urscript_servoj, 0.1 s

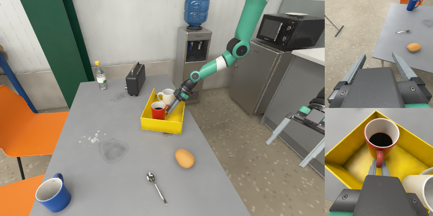R joints 31 -2 63 28 -27 -42, 330 -335 61, 61 -11 -79, -18 -98 0, 14. L joints -1 -29 126 -1 -50 1, 300 199 249, 73 0 -68, 0 -100 0, 80. Torso joints 434. Base. Camera 754 243 626, -44 -67 -61, -84 55 0
servoj([0.5369, -0.0349, 1.0971, 0.4891, -0.4743, -0.7272]) # right
rq_move(211) # right
servoj([-0.0088, -0.5001, 2.1966, -0.0124, -0.8725, 0.0128]) # left
rq_move(0) # left
set_torso([0.434])
set_base([0.000, 0.000, 0.0000])

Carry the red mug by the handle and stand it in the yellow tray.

servoj([0.5389, -0.0010, 0.9850, 0.5882, -0.4018, -0.8364]) # right
rq_move(255) # right
servoj([-0.0109, -0.4989, 2.1954, -0.0143, -0.8724, 0.0154]) # left
set_base([0.000, 0.000, 0.0001])
